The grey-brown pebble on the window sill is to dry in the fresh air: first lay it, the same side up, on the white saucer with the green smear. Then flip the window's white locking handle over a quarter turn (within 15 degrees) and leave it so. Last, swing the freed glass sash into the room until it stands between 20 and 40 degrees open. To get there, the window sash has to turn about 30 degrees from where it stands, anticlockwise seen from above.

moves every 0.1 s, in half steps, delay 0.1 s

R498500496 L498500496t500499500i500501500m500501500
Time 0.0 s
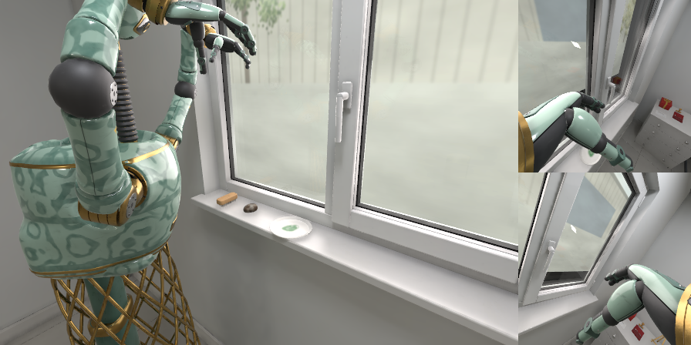C520 R485495390536590526593469479081t513490603i518589604m503590605e443504345 L480494461515564425405488470081t513510603i518411604m503411605e436515503

L506510494508502499500t500495501i500505501m500505500
L519526491520506500500i500506501
L533542485534510501500t500496501m500505500
L543556483544514501500t500493501i500504501m500501500
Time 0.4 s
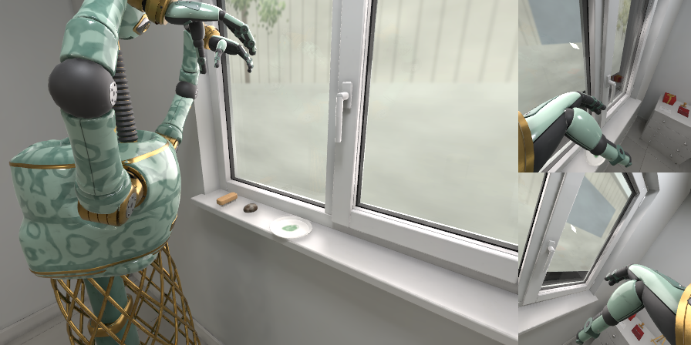C520 R485495390536590526593469480081t513490603i518589604m503590605e443504345 L483498460513572431404490472078t513506604i518417605m503415605e438515503

L545566485550518502500t500485501i500508501m500503500
L543570487552520504500t500500499i500499500m500501500
R496500498 L537572489551522506500t500505499i500497499
L532572494551524506500e537506485
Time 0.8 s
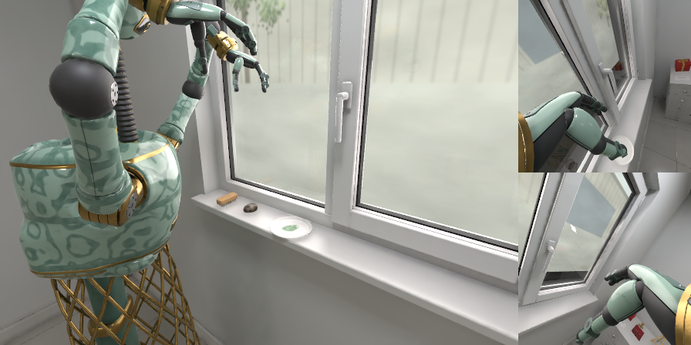C520 R485495390536590526593469479081t513490603i518589604m503590605e443504345 L494514459502593462401496484068t513499605i518420606m504417605e444514500

L528572498549526508500
L524572500547528510500
L520570502547530512500
L518568505545532513500
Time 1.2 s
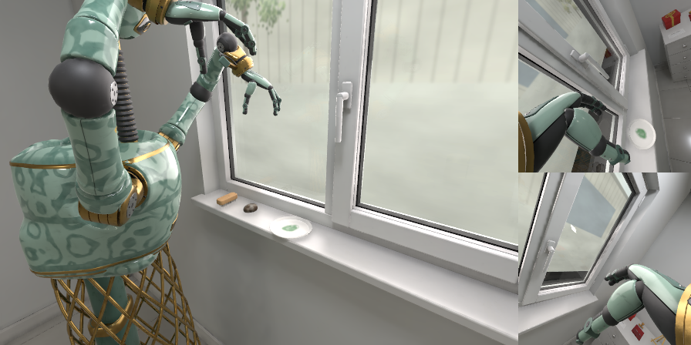C520 R485495390536590526593469479081t513490603i518589604m503590605e443504345 L500531460491600500400491503074t513504604i518418605m504417605e451516497

L515568507543534515500
L513566509541534517500
L509564511541534517500
L505562514540536519500
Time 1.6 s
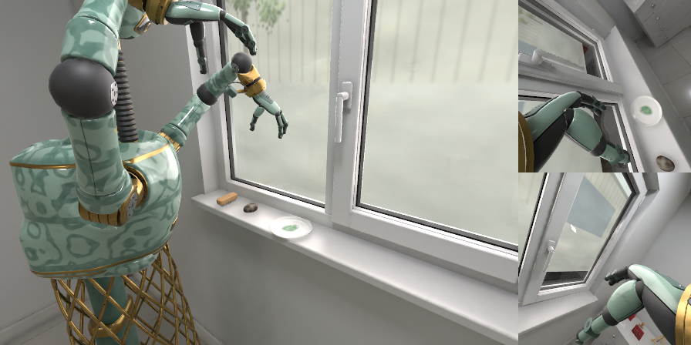C520 R485495390536590526593469479081t513490603i518589604m503590605e443504345 L504545463483592536406474522074t513504604i518418605m504417605e456517494

L503560514538536521500
L501560514538536521500
L499558516536538521500
L497554516534538524500
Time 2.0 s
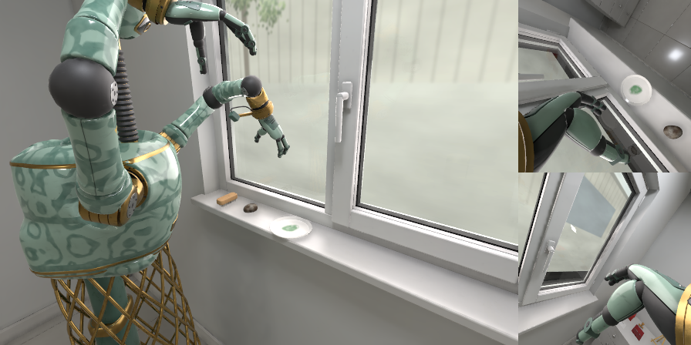C520 R485495390536590526593469479081t513490603i518589604m503590605e443504345 L505558467484574566421451536074t513504604i518418605m504417605e461520491

L495552516532538526500
L493550519532538528500
L493548519532538528500
L491548519530538528500
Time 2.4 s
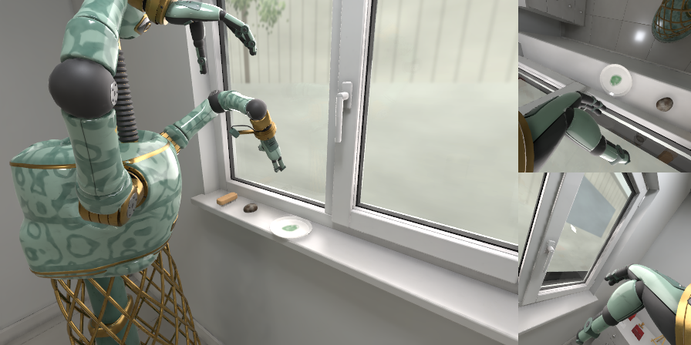C520 R485495390536590526593469479081t513490603i518589604m503590605e443504345 L505569472494552585445427540074t513504604i518418605m504417605e465523489

L489546519528538530500e520526495
L489544519526538532500
L489542517526538532500
L487540517526536532500
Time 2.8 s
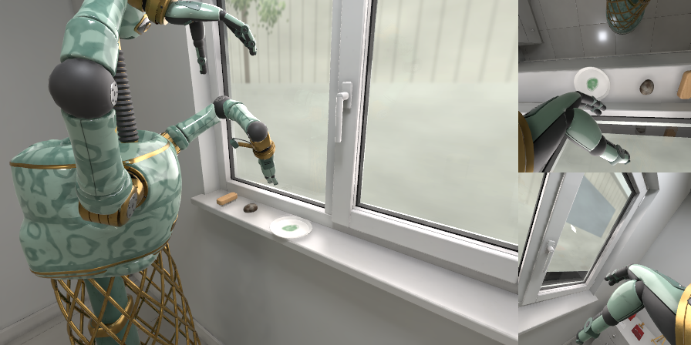C520 R485495390536590526593469479081t513490603i518589604m503590605e443504345 L504579476511532594476409534074t513504604i518418605m504417605e469528488

L485540519525536534500e511506485
L485538517523538534500
L483536517523536536500
L483536517523536536500
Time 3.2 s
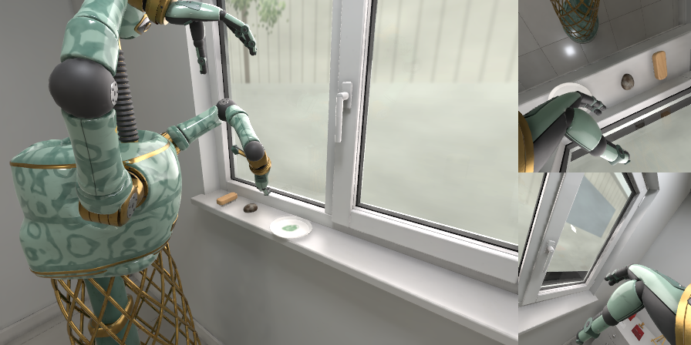C520 R485495390536590526593469479081t513490603i518589604m503590605e443504345 L502587480531520593509402518074t513504604i518418605m504417605e471530485

L483536517521536539500
L481534517521536539500
L479532518519536539500e510524497
L479532516519534541500e508522501
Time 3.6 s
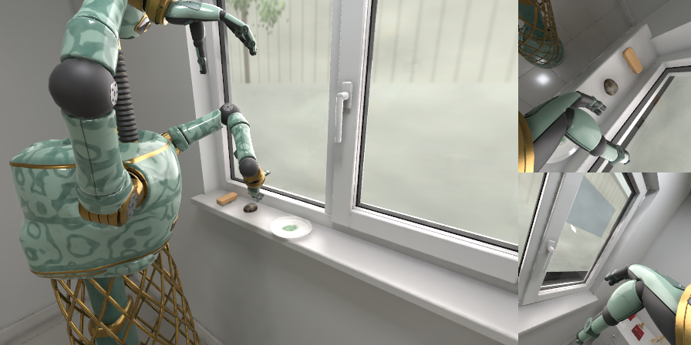C520 R485495390536590526593469479081t513490603i518589604m503590605e443504345 L499595483551517584540408494074t513504604i518418605m504417605e474533483

L479532516519534541500e510522493
R496500500 L477530516519534541500e508518495
L475528516517532541500e506516498
L475528516517532543500e506516498
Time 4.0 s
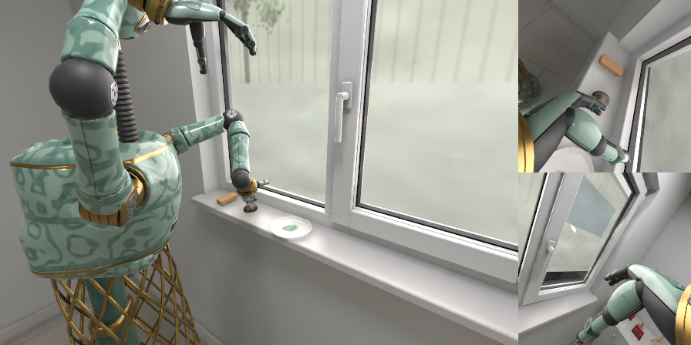C520 R485495390536590526593469480081t513490603i518589604m503590605e443504345 L496601486564523573559425471074t513504604i518418605m504417605e475538483

L475528516517532543500
L473526516517532545500
L471524516515530545500
L469524516515530545500
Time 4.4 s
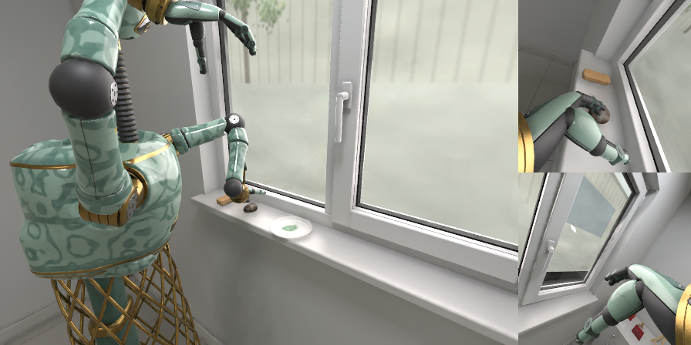C520 R485495390536590526593469480081t513490603i518589604m503590605e443504345 L491608489571537560570452447074t513504604i518418605m504417605e477541482

L469522516515530545500e504516500
L467520517515528545500e502518504
L467518519515528545500e504510496
L467516519513526545500e504506494
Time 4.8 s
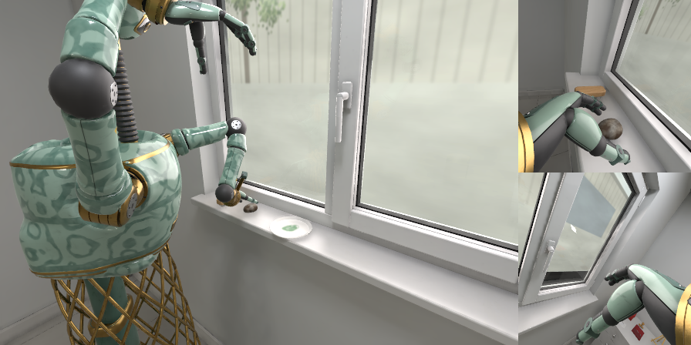C520 R485495390536590526593469480081t513490603i518589604m503590605e443504345 L484614493567557548565488425074t513504604i518418605m504417605e478544481

L469514514513522539500e504510496
L475510510511518533500
L484506507506512522500
L492502505
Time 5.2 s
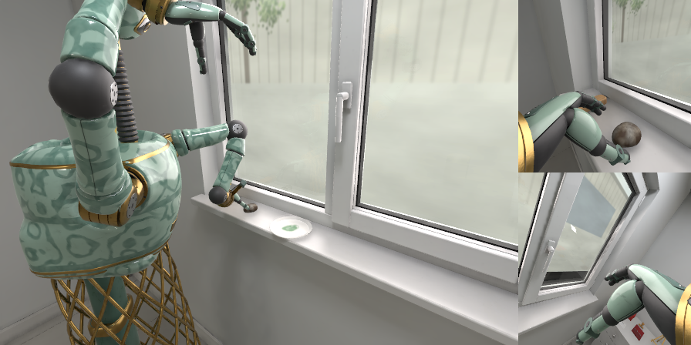C520 R485495390536590526593469480081t513490603i518589604m503590605e443504345 L478617496556571543552512415074t513504604i518418605m504417605e478546480

L496500500
L498500498500500500500
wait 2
L496500500
L500502502t500496500i500505500m500505500
L511508507t500492501i500505501m500502500
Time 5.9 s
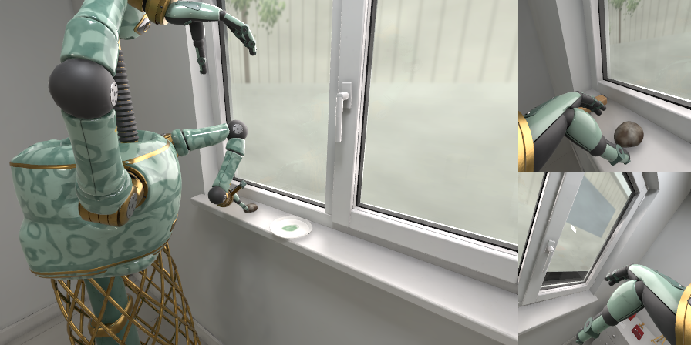C520 R485495390536590526593469479081t513490603i518589604m503590605e443504345 L477617496555572543550513414074t513504604i518418605m504417605e478546480

L523516512t501477500i500514501m500507500
L527524516t500493500i500505500m500503500
L525528516t501483499i500512500m500508500
L519528513t499511499i500493499m500499500
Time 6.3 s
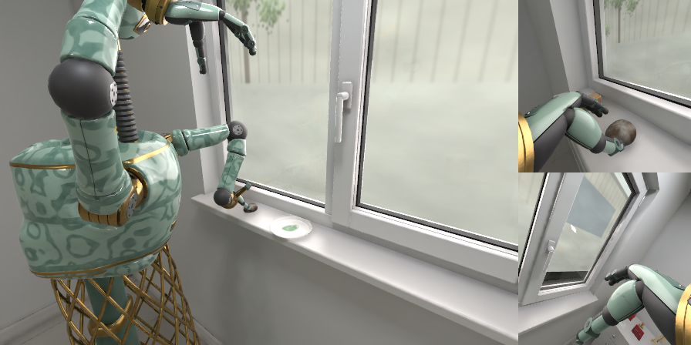C520 R485495390536590526593469479081t513490603i518589604m503590605e443504345 L482621499555572543550513415050t513488605i518429606m504423605e478547480

L513524509e500518504
L506518506t499514499e498520506
L502512504t500506500
L502510502500500500500t497505500
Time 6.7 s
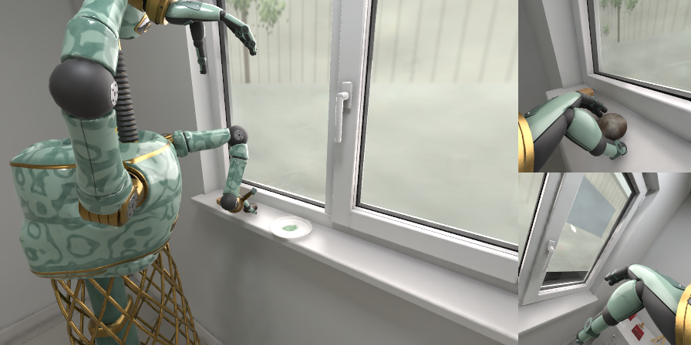C520 R485495390536590526593469479081t513490603i518589604m503590605e443504345 L485626501555571543551513415060t515495604i518423605m504423605e478551481

Lt495505500
Lt493506499
hold
L504506502t494498499i500506500m500505500
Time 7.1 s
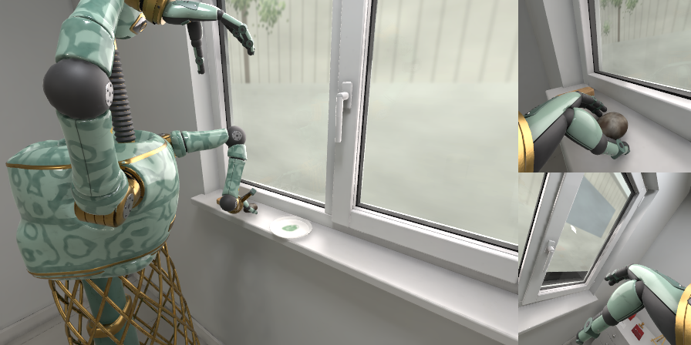C520 R484495389536590526593469480081t513490603i518589604m503590605e444504345 L485626501556571543551512415062t518496605i518422605m504422605e478552481

L502502500t495496500
L500498500t495495500i500506500
L498498502t496494500i500506500m500505500
Li500506500m500505500
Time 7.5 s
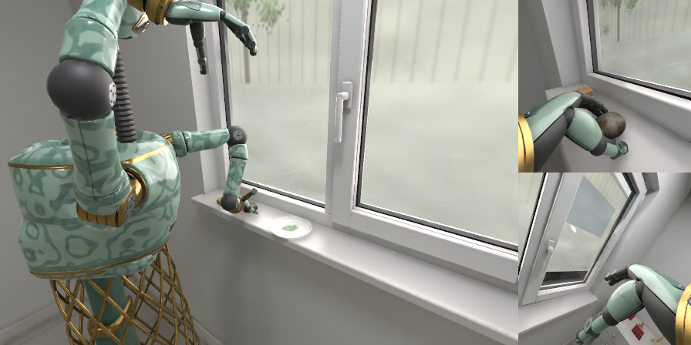C520 R485495390536590526593469479081t513490603i518589604m503590605e444504345 L486626501555571543550512414055t516495604i518428605m504426605e478551481

L494500502t498495500i500505500m500505500
Lt498495500i500505500m500505500
Lt498495500i500505500m500505500
Lt498496500i500505500m500505500
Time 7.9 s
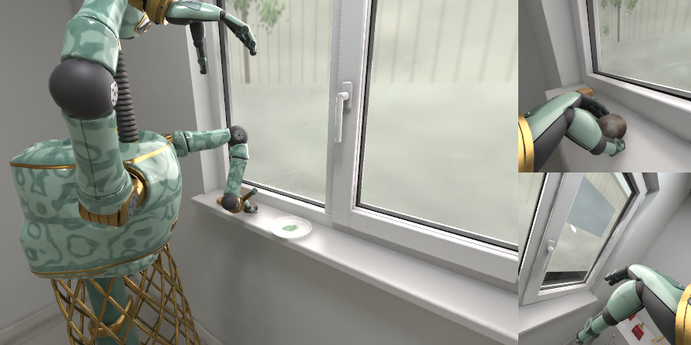C520 R485495390536590526593469479081t513490603i518589604m503590605e443504345 L486626501555571543551512415044t515490605i518434605m504432605e478551481

Lt498501500i500499500m500505500
Li500499500m500505500
Lt499497500i500503500m500501500
L498498500t499489499i500507499m500502499
L500488500t500483497i500511498m500504498
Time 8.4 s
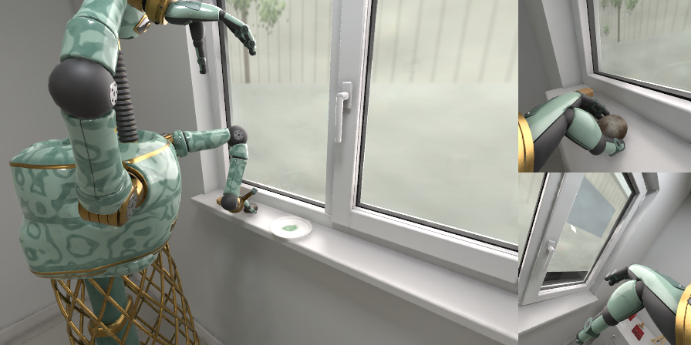C520 R485495390536590526593469480081t513490603i518589604m503590605e443504345 L486625501555571543551513415042t514490605i518435605m504437606e478551481

L500474498t500485498i500509499
L500460496t501489498i499507499m500504499
L502448494t501489499
L503450492t502487498i499508498e488456507
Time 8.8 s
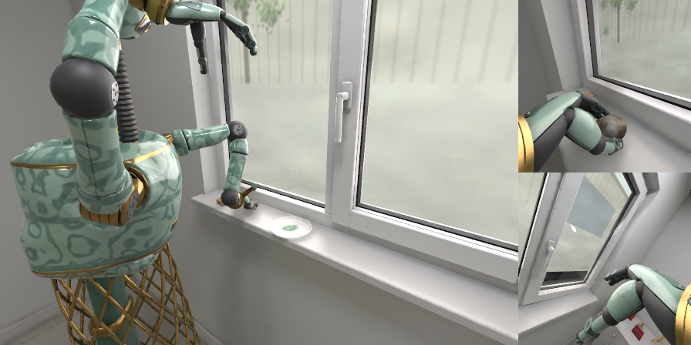C520 R485495390536590526593469479081t513490603i518589604m503590605e443504345 L486620501555572543551513415039t513488604i518436605m504437605e478546481

L503460490t502485498i500509498m500505499e490468505
L502478494t502484497i500510498
hold
L500500500
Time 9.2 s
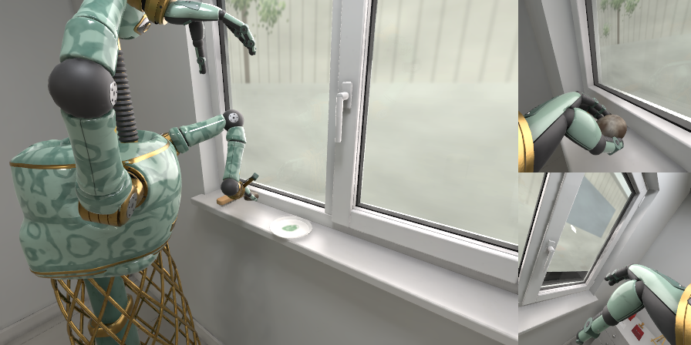C520 R485495390536590526593469479081t513490603i518589604m503590605e443504345 L487612499555572543551513415039t514488604i518436605m503437605e476538482

hold
L500498496500502500500
L511494483500508500500
L526492468500516498500
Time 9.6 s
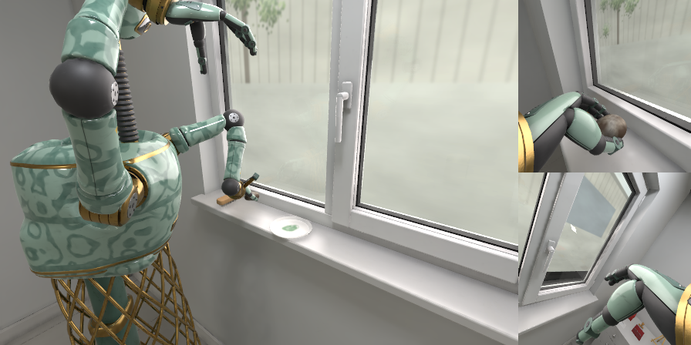C520 R485495390536590526593469479081t513490603i518589604m503590605e443504345 L488612499555572543550513414038t514487604i518436605m503437605e476538482

L535492457502526498500
L541492453502532498500e506498475
L541494455500532496500
L539498459500534496500
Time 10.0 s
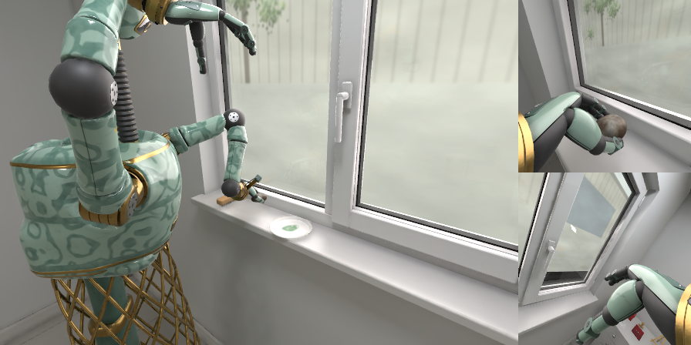C520 R485495390536590526593469479081t513490603i518589604m503590605e443504345 L495610492561571535537513408038t514487604i518436605m503437605e477537476

L537502461500536498500
L535504461500534498500
L535506461500534498500
L537508461500536498500e503508490
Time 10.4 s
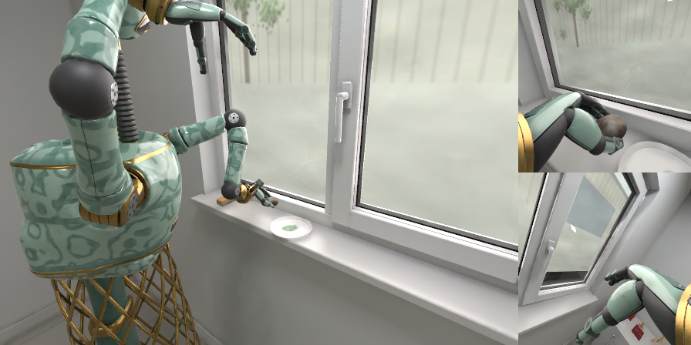C520 R485495390536590526593469479081t513490603i518589604m503590605e443504345 L504610482569570518512513402038t514487604i518436605m503437605e478537471

L539512459500536498500e505512488
L537516459500534496500e507516483
L537524459500530496500e507526487
L533534463500526498500
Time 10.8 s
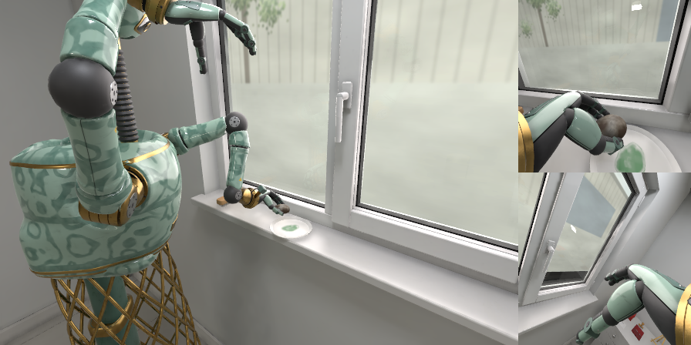C520 R485495390536590526593469479081t513490603i518589604m503590605e443504345 L515613471573568496483513402038t514487604i518436605m503437605e479539468

L524540474500516500500
L513538485500508500500
L505532492
L500522498
